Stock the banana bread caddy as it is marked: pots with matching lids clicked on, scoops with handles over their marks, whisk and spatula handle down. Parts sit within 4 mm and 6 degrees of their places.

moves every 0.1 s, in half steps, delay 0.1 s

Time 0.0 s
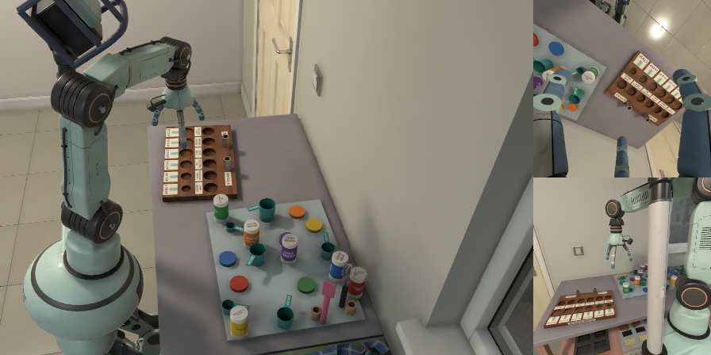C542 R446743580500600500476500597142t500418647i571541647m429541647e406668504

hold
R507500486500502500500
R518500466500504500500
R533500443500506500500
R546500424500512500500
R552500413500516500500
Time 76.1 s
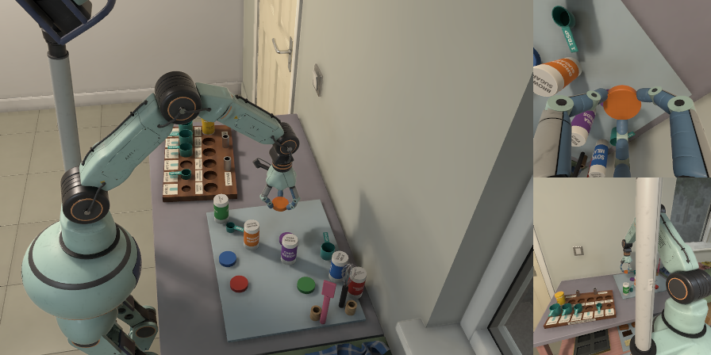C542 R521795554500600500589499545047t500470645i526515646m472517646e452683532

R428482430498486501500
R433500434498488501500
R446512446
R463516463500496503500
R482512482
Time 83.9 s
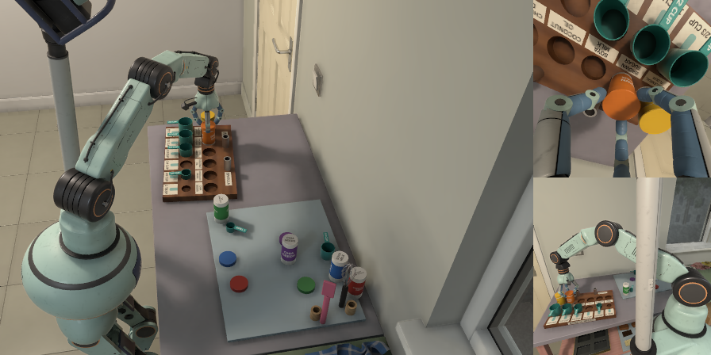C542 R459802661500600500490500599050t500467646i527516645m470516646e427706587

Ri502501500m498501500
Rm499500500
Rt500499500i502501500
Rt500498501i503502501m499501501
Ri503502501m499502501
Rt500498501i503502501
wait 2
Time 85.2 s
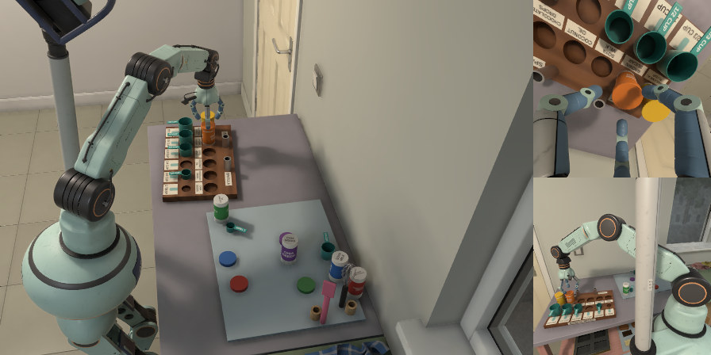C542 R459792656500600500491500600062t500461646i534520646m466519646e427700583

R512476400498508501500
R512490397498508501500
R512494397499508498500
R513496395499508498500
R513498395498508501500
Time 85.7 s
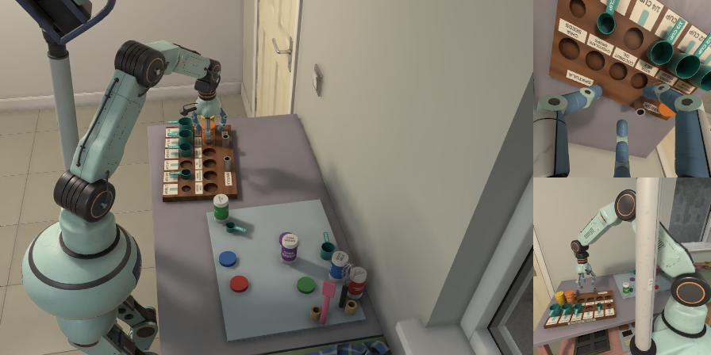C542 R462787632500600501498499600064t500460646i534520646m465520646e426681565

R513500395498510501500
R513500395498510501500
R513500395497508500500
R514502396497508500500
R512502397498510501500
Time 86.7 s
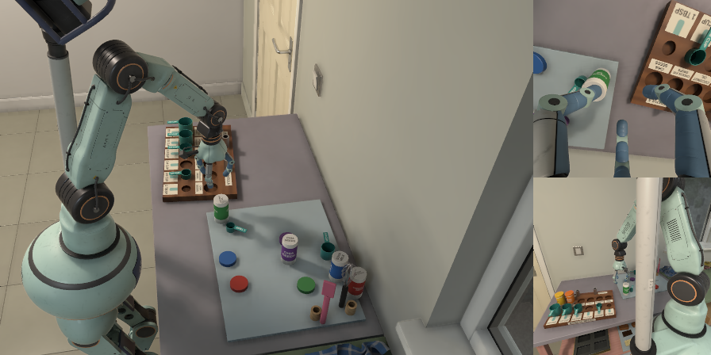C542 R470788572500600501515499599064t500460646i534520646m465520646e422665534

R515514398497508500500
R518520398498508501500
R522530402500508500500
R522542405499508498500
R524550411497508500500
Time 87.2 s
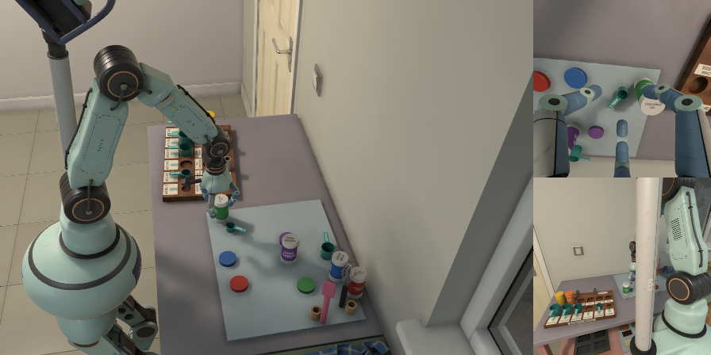C542 R474794545500600501523499597064t500460646i534520646m465520646e422663525

R528556416497506500500
R529562420497504500500
R529564426499504498500
R524556442
R517540462
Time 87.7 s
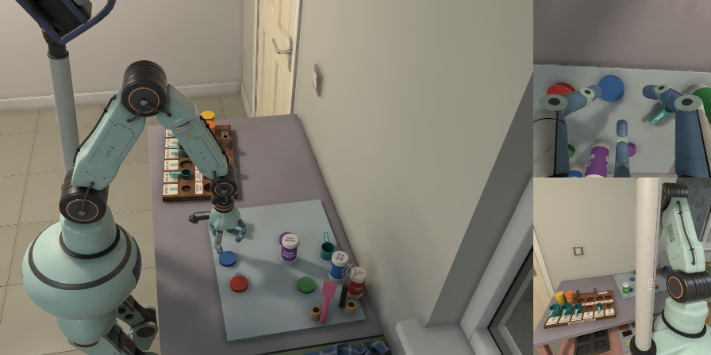C542 R481809523500600501528499596064t500460646i534520646m465520646e437670520

R509522482
hold
R500500500
hold
R500502500
R498516501
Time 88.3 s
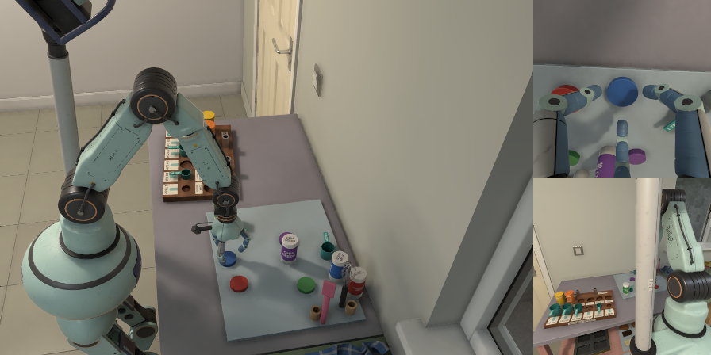C542 R483813520500600500528500596064t500460646i534520646m465520646e443673518

R498530501
R500534500
R500530500
R500518500
R500506500
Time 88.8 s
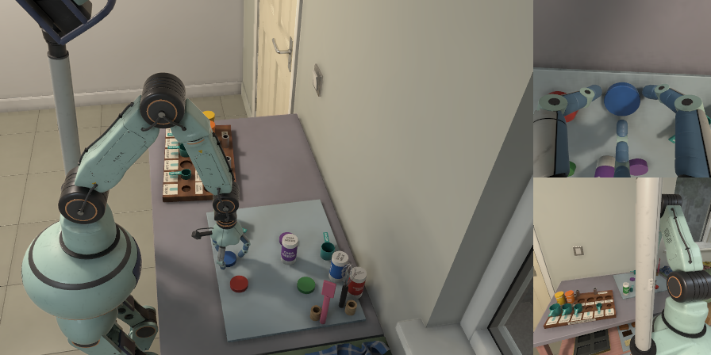C542 R483820520500600500528500596064t500460646i534520646m465520646e448677518

hold
Rt500505500i496497500m505497500
Rt500511500i490494500m510494500
Rt500511500m510494500
Rt500507499i491495498m509495498
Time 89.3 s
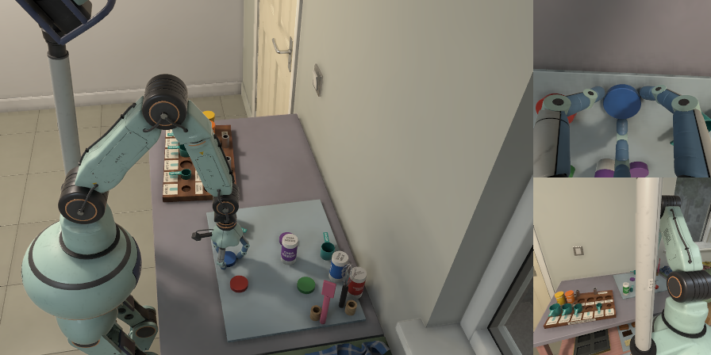C542 R483821520500600500528500596056t500465646i531518646m469518646e449678518

Rt500516493i479487490m521488490
Rt500527487i467480480m533481480
Rt500529486i466480479m535480478
Rt500528487m533480480
hold
hold
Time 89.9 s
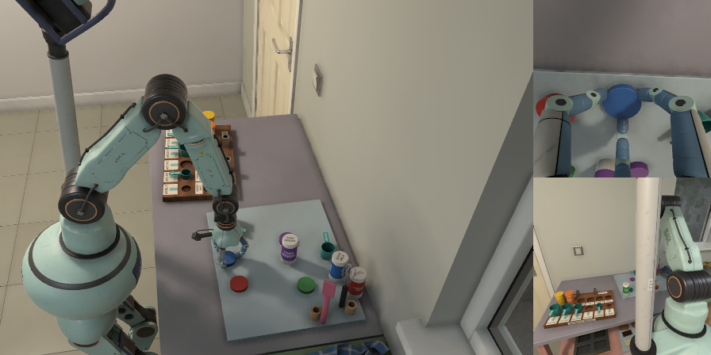C542 R483821520500600500528500596047t500469646i527516646m474516646e449678518

R504478499
R510454497500496500500
R528434492500492500500
R548426488498488501500
R564426485498484501500
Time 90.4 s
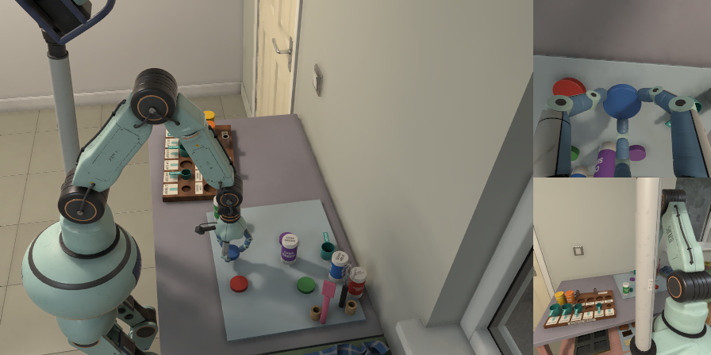C542 R487810519500600500524500597047t500469646i527516646m474516646e443674517

R572432483500484500500
R579440482500482500500
R584448481500480500500
R588456483500480500500
R592464482500482500500
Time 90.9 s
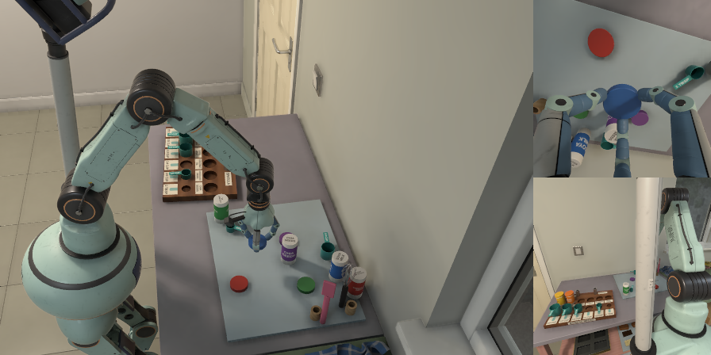C542 R505795515500600500509500600047t500469646i527516646m474516646e442673515

R595476485500482500500i467479480m532479480
R599486487499480498500
R600494488499480498500
R600498488500482497500
R599502487500484497500
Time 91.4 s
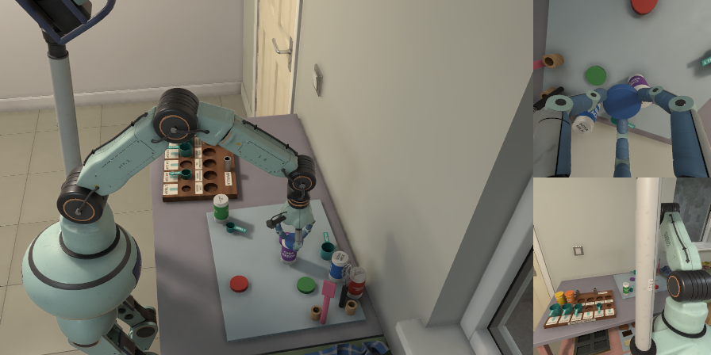C542 R534788510499600500489500599047t500469646i527516646m473516646e456684513

R599506487500484500500
R597514488500486500500
R595518488500488497500
R576518488
R552514490
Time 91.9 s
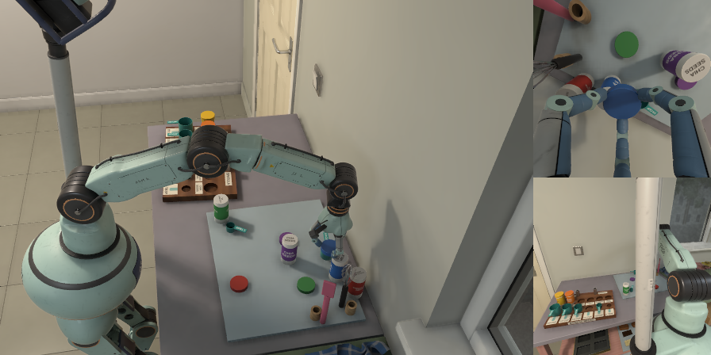C542 R560792507499600500477500597047t500469646i527516646m473516646e474709511

R525508495
R509502498
hold
hold
R506512500m532478480
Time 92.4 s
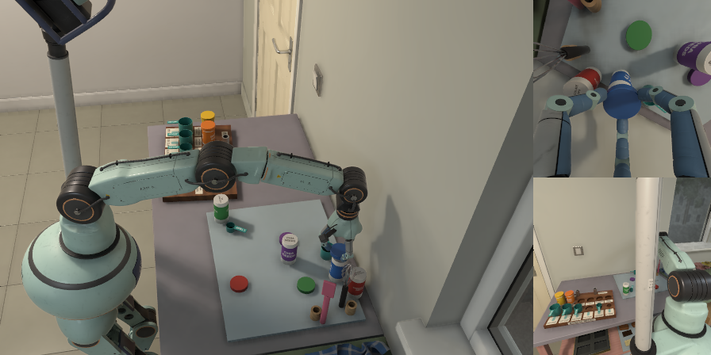C542 R565793506500600500477500597047t500469646i527516646m473516646e479720510

R510524502
R507530502
R503526500
R500518500
hold
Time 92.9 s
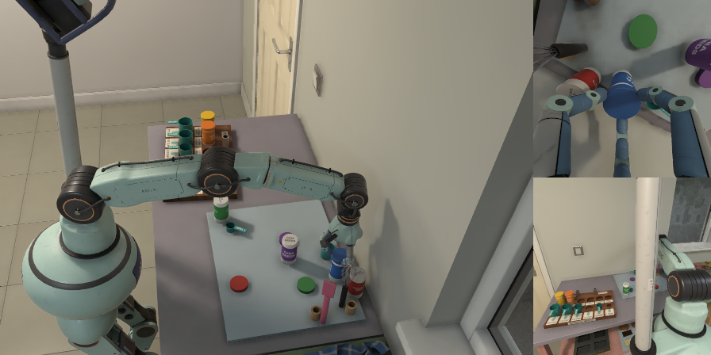C542 R566799506500600500477500597047t500469646i527516646m473515646e480724510

hold
hold
R500510500
R500520500
R500526500
R500534500
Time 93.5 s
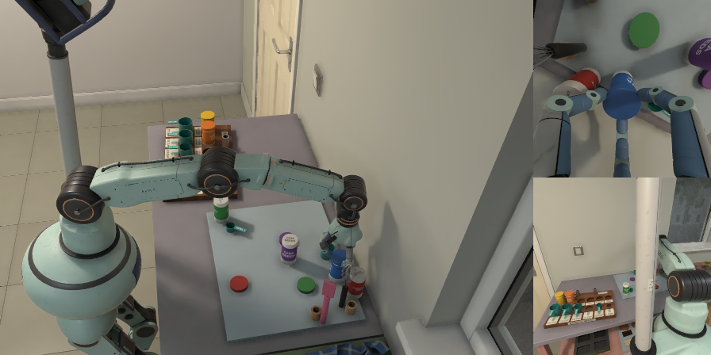C542 R566801506501600500477500597047t500469646i527516645m473515645e480725510

R500534500i467480481m534481480
R500528500
R500510500
R500492500
R502476499
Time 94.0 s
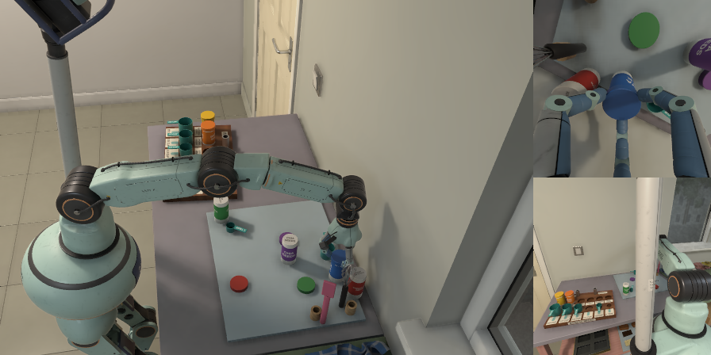C542 R566801506500600500477500597047t500468645i526516645m473515645e480725510

R500462500
R500472500
R500490500
R500500500
hold
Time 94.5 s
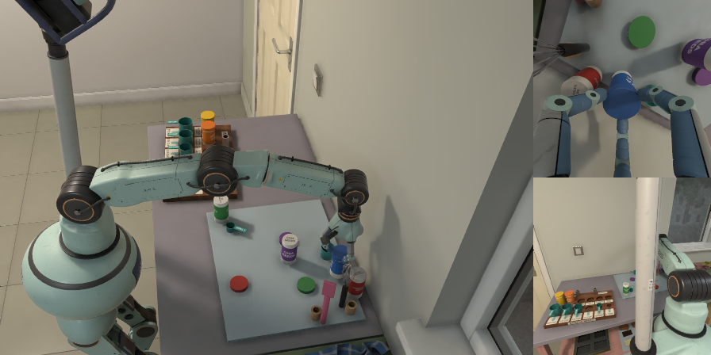C542 R566795506500600500477500597047t500469645i527516645m474516645e480724510

R497496503
R489482512
R479462528
R464446547i466481479m532480480
R453440561500502500500
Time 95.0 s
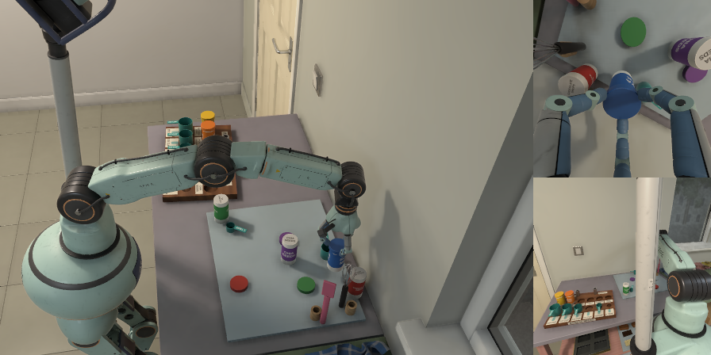C542 R563790510500600500477500597047t500469645i527516645m474516645e477717512

R447448574
R444462582
R442474586501502502500
R442482586501504502500
R439488586
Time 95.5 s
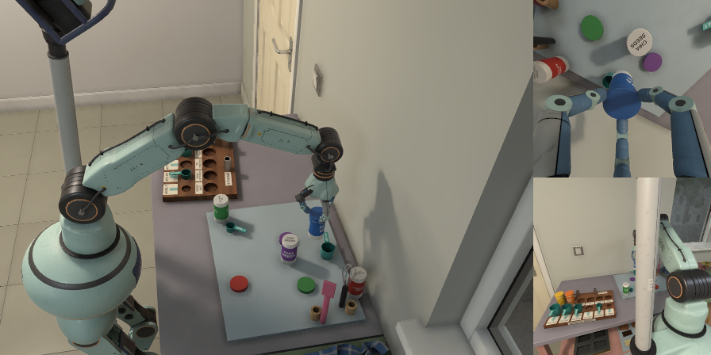C542 R548779531500600500479500598047t500469645i527517645m473516645e465695521

R438490587500502500500
R438492587500502500500
R436494586501504502500
R435494584
R436494586501502502500
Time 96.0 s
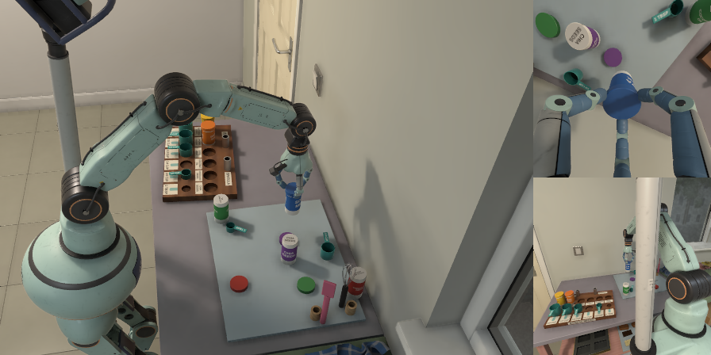C542 R531777554501600500482500598047t500469645i526517645m473516645e454684531

R435494587
R435496584500502500500
R435494584500504500500
R434496585
R435496587501502502500
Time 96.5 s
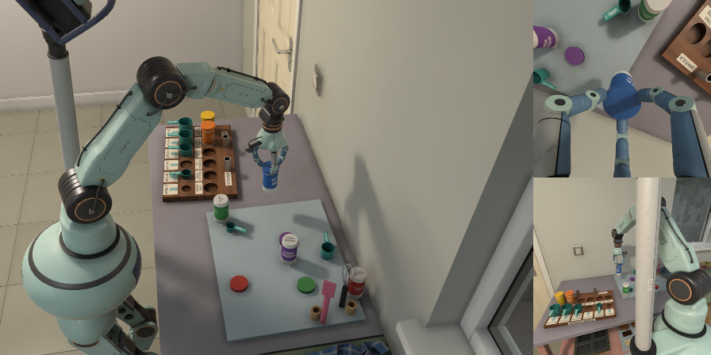C542 R513775578501600499484501599047t500469645i526517645m473516645e444678539

R436496586501502502500
R436496586501504502500
R435496584
R435498584501502502500
R435498584501502502500
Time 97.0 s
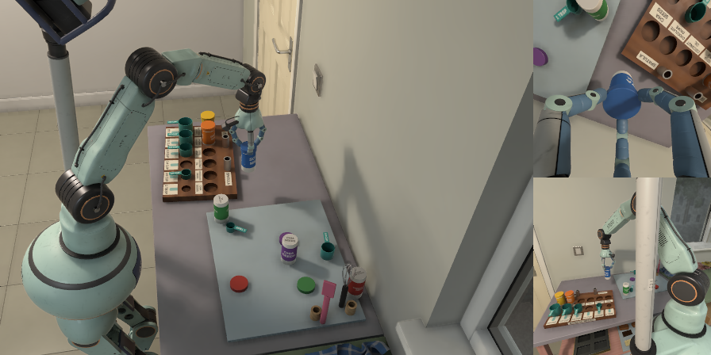C542 R496775601500600500486501599047t500469645i526517645m473516645e436676547

R434500585
R435502584500502500500
R435508584
R437514583501502502500t500527488i467479479
R437526577
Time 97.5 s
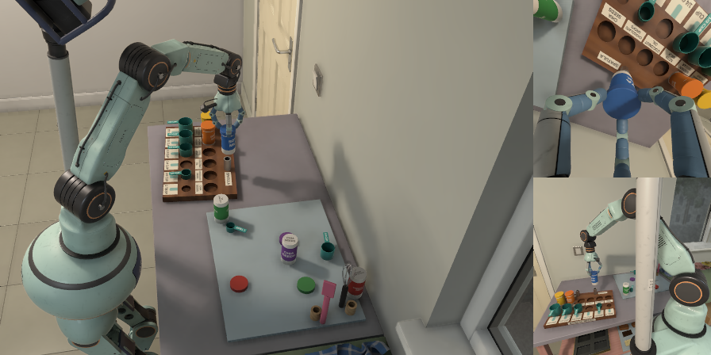C542 R478776624500600499488501599047t500469645i526517645m473516645e431679558

R440538575503502500500
R443554569
R450564558
R463558542
R475544529
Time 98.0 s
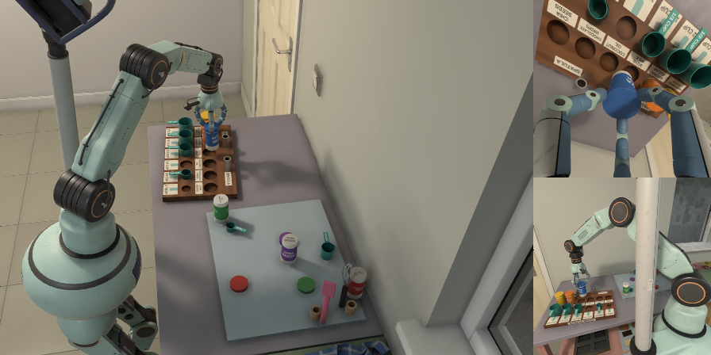C542 R462789642500600500489500599047t500468645i527516645m473516645e427687571

R488522513
R497508503
hold
hold
hold
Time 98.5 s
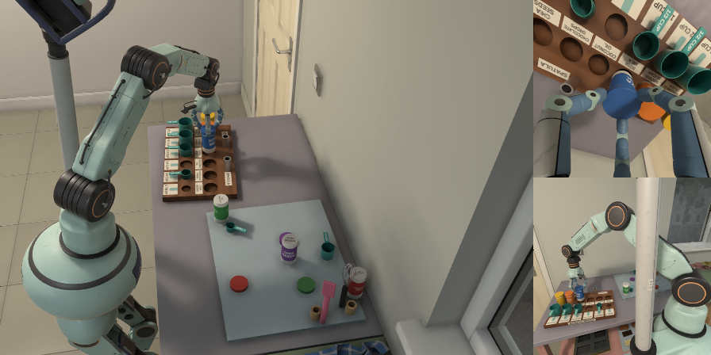C542 R460793644500600500489500599047t500468645i527516645m473516645e427690575

R500516503
R500534503
R500542503
R501536502
R500522500
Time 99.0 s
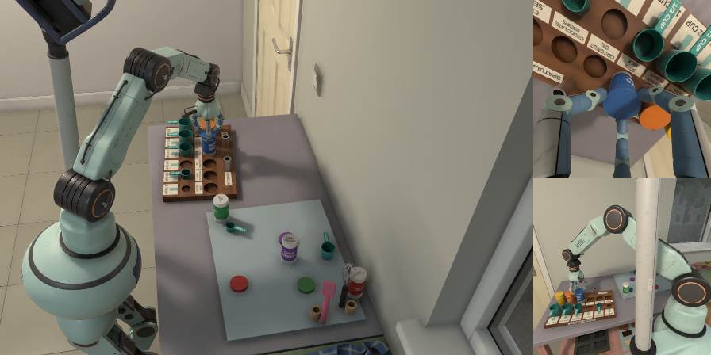C542 R460800645500600500489500599047t500468645i527516645m473516645e428693577

R500506500
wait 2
Rt500514495i481489492m518489493
Rt500501500i499500500m501500500
Rt500498500i502501500m498501500
Rt500496500i503502500m497502500
Rt500496500i503502500
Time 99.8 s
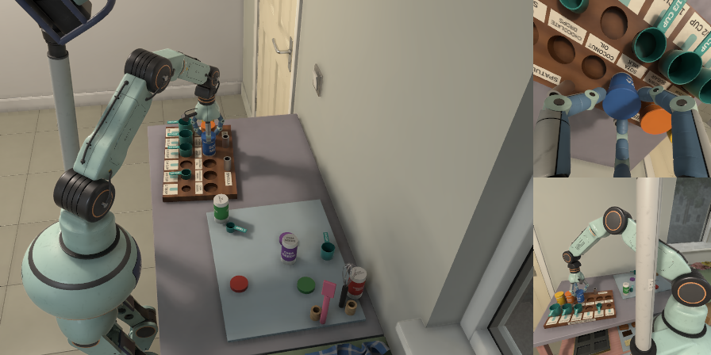C542 R460801645500600500489500599050t500467646i528517646m472517646e428694578

Ri502501500m498501500
Rt500499500i502501500m498501500
Rt500499501i502501501m497502501
R500500500t500498501i503501501
hold
Rm499501500
Rt500499500
Rm499500500
R500486500
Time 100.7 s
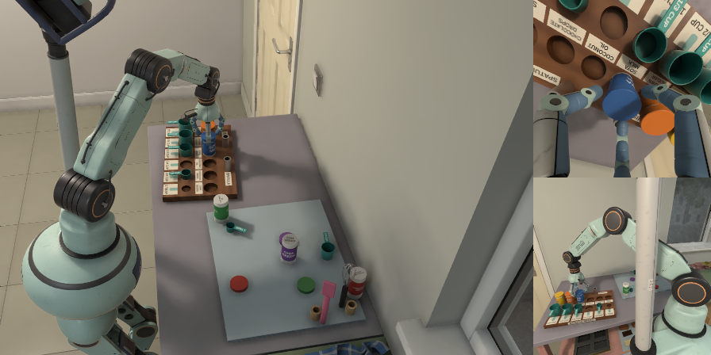C542 R460802645500600500489500599062t500461646i533519646m467520646e428694578

R500462500500502500500
R511446485500510500500
R532446460498524501500
R550456439500534500500t500502500i497498500m503498500
R561478427500536500500t500512497i485491495m516491495
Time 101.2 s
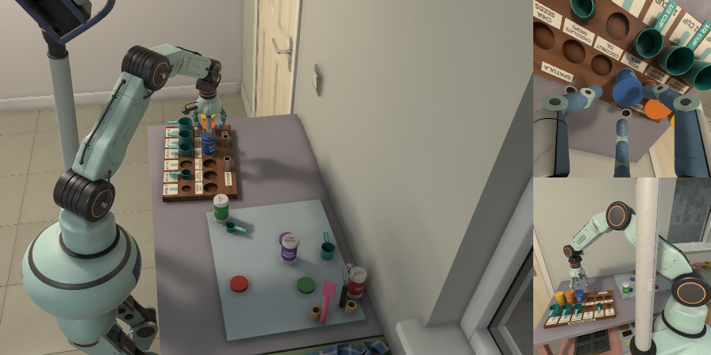C542 R463792641500600500498500600062t500461646i533519646m466519647e428689573

R564494424500536500500t500503499i496497499m504498499
R563502426498538501500t500514496i483490494m517490494
R560506428497538500500t500497502i505503503m495503503
R558508429499536498500
R558508432500536500500
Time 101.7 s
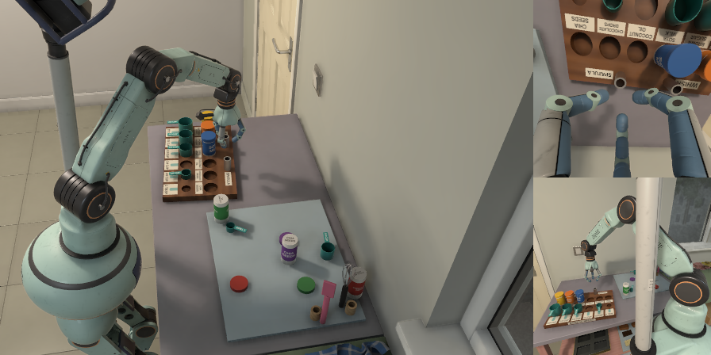C542 R480790621500600500532500595034t500472644i521512643m479512643e434684562

R557508431500536500500m495503501
R556510434499536498500i502501500m498501500
R555510435499538498500
R555510435500538500500
R553510436500536500500
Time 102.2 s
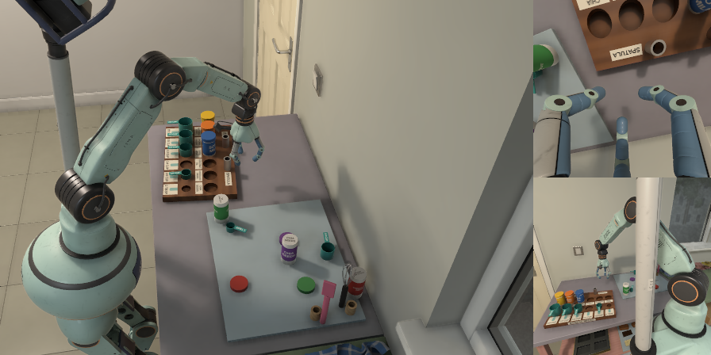C542 R495792603500600500563500578053t500465647i530517647m470517647e441683554

R553510436500536500500
R553508436499536498500
R553508436499536498500
R553508436500536500500
R555508435500538500500
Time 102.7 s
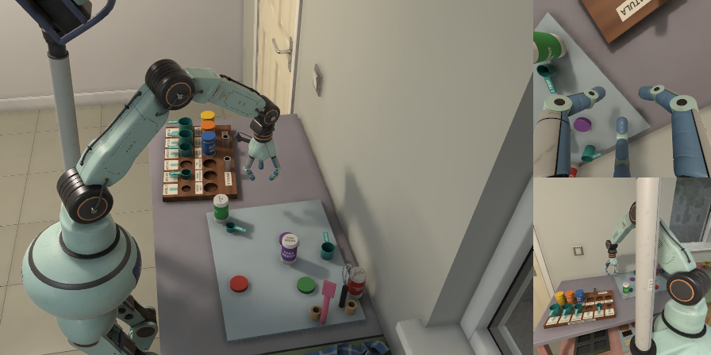C542 R510795586500600500585500552053t500465647i530517647m470517647e448685546

R555510432500538500500
R557510431499536498500
R557510431499536498500
R558510429500536500500
R560510428500536500500
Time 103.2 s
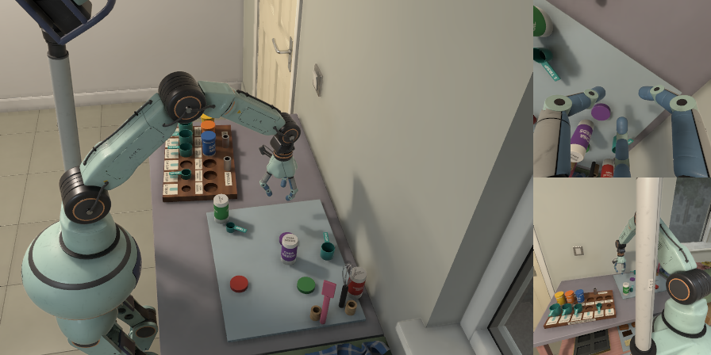C542 R525797567500600500598500520053t500465647i530517647m470517647e456689539

R563512426499536498500
R566512423499538498500
R566514420500536500500
R568516419500534500500
R568520419499530498500
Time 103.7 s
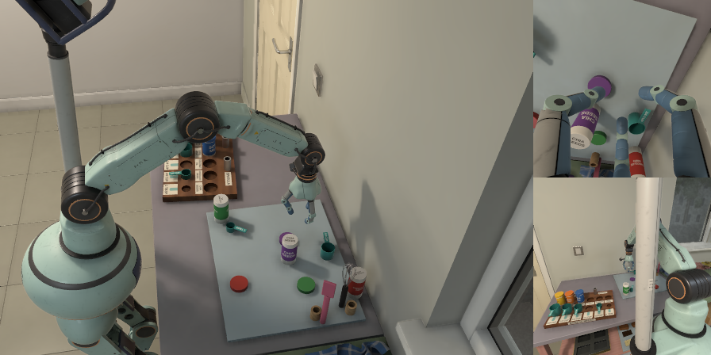C542 R542801547499600500599501485053t500465647i530517647m470517647e466699530

R566522420499524498500
R558524429499516498500
R544524447
R525516468
R509506489
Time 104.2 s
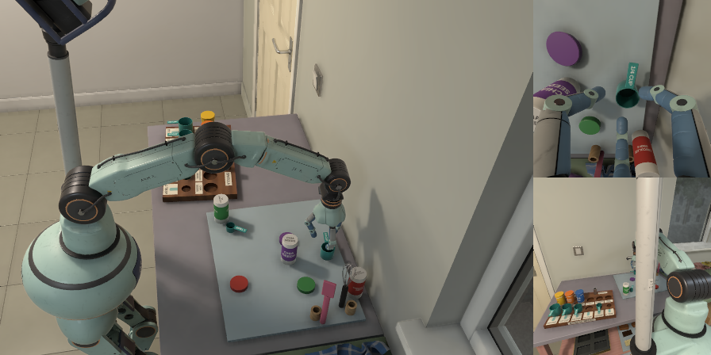C542 R558806528499600500594501467053t500465647i530517647m470517647e476715521

R502500499
R500500500
hold
R503510500
R504526502
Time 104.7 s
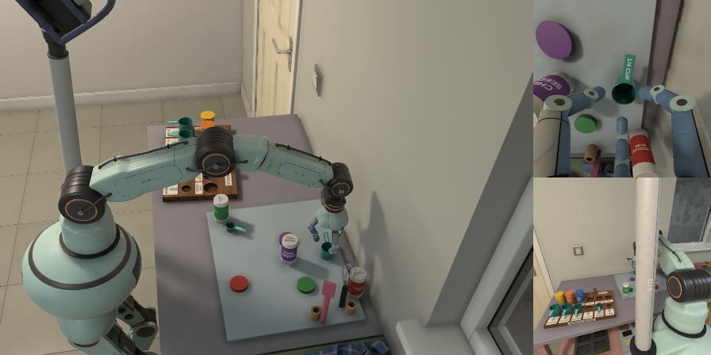C542 R560807526500600500594500467053t500465647i530517647m470517647e477717520

R505540503
R504542502
R500530500
hold
hold
